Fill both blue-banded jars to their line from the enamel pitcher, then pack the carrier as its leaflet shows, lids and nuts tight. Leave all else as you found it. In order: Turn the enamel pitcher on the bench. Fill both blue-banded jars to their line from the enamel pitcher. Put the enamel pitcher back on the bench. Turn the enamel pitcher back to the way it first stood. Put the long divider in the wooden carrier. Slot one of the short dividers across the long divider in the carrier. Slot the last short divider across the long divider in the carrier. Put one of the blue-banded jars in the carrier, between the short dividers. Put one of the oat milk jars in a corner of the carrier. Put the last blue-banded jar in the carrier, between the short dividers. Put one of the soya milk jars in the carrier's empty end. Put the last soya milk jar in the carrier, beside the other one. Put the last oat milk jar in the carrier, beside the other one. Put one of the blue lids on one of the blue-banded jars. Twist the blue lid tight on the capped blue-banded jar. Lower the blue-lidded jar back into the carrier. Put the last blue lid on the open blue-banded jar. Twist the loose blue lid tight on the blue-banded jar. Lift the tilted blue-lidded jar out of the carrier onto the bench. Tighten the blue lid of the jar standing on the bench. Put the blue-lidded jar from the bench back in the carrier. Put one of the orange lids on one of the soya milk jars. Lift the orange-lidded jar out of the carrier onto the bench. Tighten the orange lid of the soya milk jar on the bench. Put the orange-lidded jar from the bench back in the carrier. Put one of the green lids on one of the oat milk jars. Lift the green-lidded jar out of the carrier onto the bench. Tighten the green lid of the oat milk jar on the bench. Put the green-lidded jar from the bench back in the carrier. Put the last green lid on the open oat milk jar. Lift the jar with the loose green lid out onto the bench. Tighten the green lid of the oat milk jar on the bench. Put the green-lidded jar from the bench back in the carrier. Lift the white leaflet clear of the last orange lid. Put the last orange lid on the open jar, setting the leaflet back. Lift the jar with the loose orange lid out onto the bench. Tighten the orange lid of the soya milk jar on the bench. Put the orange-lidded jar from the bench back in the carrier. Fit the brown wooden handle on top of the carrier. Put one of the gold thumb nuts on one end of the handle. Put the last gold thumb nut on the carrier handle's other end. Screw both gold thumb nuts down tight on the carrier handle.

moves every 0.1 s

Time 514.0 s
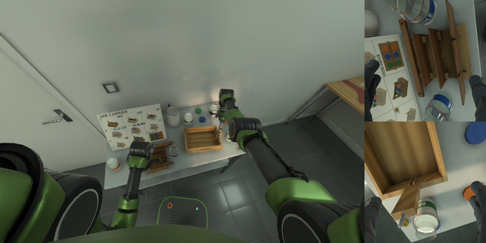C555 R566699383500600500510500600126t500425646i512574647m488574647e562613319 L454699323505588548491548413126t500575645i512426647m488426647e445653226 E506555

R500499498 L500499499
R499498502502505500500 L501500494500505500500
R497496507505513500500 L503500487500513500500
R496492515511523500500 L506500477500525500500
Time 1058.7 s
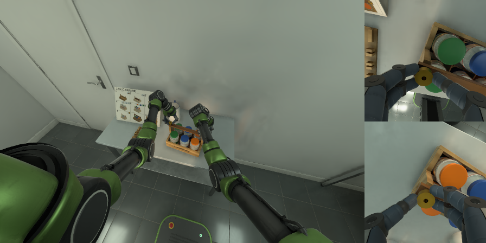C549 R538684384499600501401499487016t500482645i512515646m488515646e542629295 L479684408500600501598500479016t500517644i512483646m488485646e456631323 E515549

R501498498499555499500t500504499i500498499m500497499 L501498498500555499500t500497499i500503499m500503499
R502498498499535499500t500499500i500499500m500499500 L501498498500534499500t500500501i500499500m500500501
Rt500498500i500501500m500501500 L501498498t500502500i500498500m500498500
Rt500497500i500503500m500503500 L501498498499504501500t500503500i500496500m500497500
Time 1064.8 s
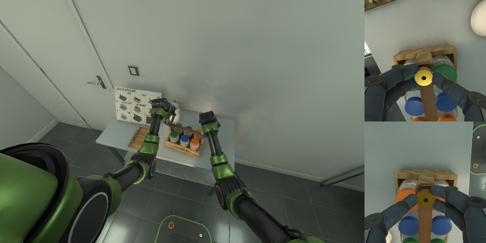C549 R538684384500600501473501404018t500481645i512516646m488516646e548641282 L479683408500600500558500582017t500517644i512483645m488484646e458642309 E515549

R500499498500504500500t500509497i500495498 L501499498501503500500t500497499m500504499
R500499497500522500500i500496499m500494498 L500499498501521500500
R500499497500543500500 L500499498500542500500
R501499497500559500500 L501499498500559500500
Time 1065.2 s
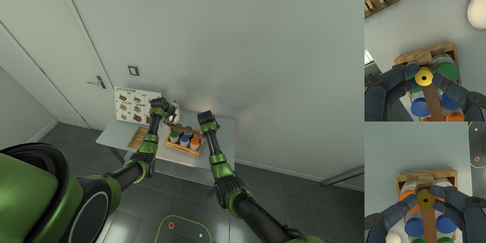C549 R538684384500600500454500411017t500481645i512516645m488516646e546640284 L479684408500600500573500568017t500518644i512483646m488484646e457641311 E515549

R501499498500565500500 L501499498500565500500
R501499498500566500500 L501498498500567499500t500495499i500504499m500504499
R501499498500567500500 L501498498500567499500t500494498i500505499m500505498
R501499498500567500500 L501498498500567499500t500493498m500506498
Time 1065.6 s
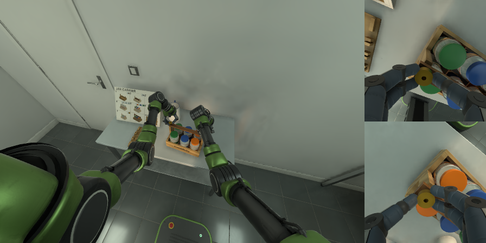C549 R538684384499600501405499468017t500482645i512516645m488516646e542631293 L480684408499600501600501498016t500517644i512484646m488484646e456632322 E515549

R501498498499563499500t500507498i500497499m500496499 L501498498500563500500t500495499i500503499m500504499
R501498498499545499500t500502500i500499500m500499500 L501498498499545500500t500498500i500501500m500501500
Rt500499500i500501500m500501500 Lt500501500i500499500m500499500
Rt500498500i500502500m500502500 Lt500502500i500497500m500498500
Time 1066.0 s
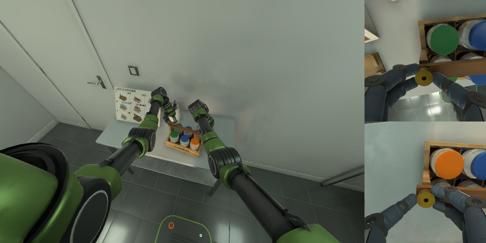C549 R538684384500600501403500525019t500481645i512516646m488517646e540619303 L480683408500600500582500443017t500518645i512483646m488483646e457622331 E515549

Rt500498500 Lm500498500
Lt500501500
R501499498500497500500 L501499498500497500500
R501499498500479500500t500501500 L501499499500478500500
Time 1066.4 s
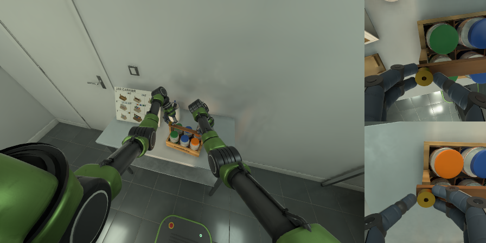C549 R538684384500600500403500526022t500479645i512518646m488518646e540618304 L480683408500600500582500443021t500520645i512481646m488481646e457621331 E515549

R501499498500457500500 L500499499500457500500
R501500497500441500500 L500499498500441500500
R501499497501435500500 L500498497500436500500
R501499498501434500500t500499500i500502500m500502500 L501498497501434500500
